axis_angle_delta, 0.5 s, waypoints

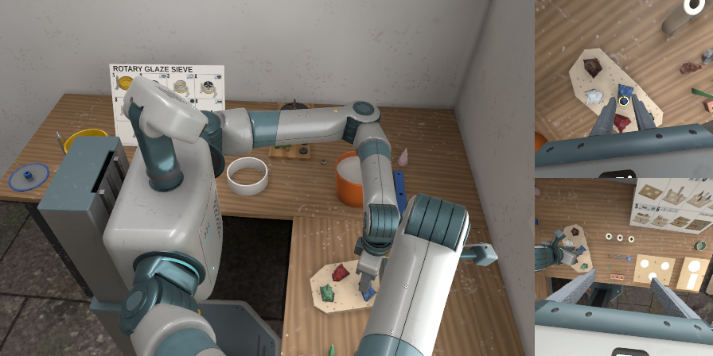R 484 -246 398, 0 0 -100, -8 -100 0, 128. L 506 20 67, 0 0 -100, -40 -92 0, 36. Base. Camera 313 -583 1096, -6 69 -72, 100 6 -3

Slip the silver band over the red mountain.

right position: 0.0 -0.1 0.0; rotation: -0.96 -0.26 0.05 0.1
left position: 0.0 0.5 3.0; rotation: 0.26 -0.95 0.17 0.2; gripper: 3.6
base: 0.0 0.0 0.0
